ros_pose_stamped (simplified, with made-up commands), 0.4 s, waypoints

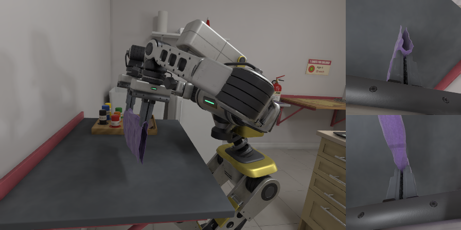R 427 -52 187, 16 16 -97, 98 9 18, 2. L 408 145 188, 17 2 -98, 98 9 18, 3. Base. Camera 520 716 363, -32 -91 -25, -95 32 6
right_pose: {position: {x: 0.4268, y: -0.0521, z: 0.1866}, orientation: {x: 0.667, y: 0.737, z: 0.112, w: 0.008}}
right_gripper: {position: 0.0025}
left_pose: {position: {x: 0.4079, y: 0.1453, z: 0.1876}, orientation: {x: 0.671, y: 0.736, z: 0.067, w: 0.058}}
left_gripper: {position: 0.0027}
base: {forward: 0.0000, left: 0.0000, turn_left: 0.000}

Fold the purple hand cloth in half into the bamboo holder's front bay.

right_pose: {position: {x: 0.4272, y: -0.0518, z: 0.1864}, orientation: {x: 0.672, y: 0.733, z: 0.108, w: 0.006}}
right_gripper: {position: 0.0041}
left_pose: {position: {x: 0.4084, y: 0.1455, z: 0.1875}, orientation: {x: 0.671, y: 0.736, z: 0.066, w: 0.058}}
left_gripper: {position: 0.0048}
